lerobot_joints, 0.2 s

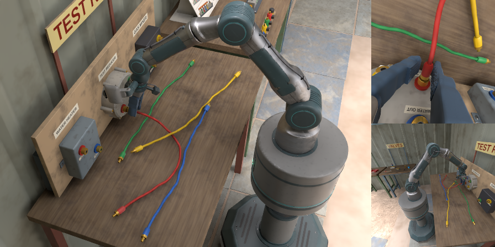R joints -8 35 93 7 40 2, 657 113 89, 19 11 -98, -4 99 10, 26. Torso joints 130. Base. Camera 58 1132 1259, 24 -64 -73, -94 -34 0
{"j1.pos": -8.4, "j2.pos": 34.6, "j3.pos": 93.3, "j4.pos": 7.1, "j5.pos": 40.2, "j6.pos": 1.6, "grip.pos": 28, "t1.pos": 130.4, "forward.pos": 0.0, "left.pos": 0.0, "turn_left.pos": 0.0}

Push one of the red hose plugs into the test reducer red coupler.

{"j1.pos": -8.6, "j2.pos": 35.3, "j3.pos": 92.4, "j4.pos": 7.1, "j5.pos": 44.7, "j6.pos": 3.2, "grip.pos": 28, "t1.pos": 130.4, "forward.pos": 0.1, "left.pos": 0.0, "turn_left.pos": 0.0}
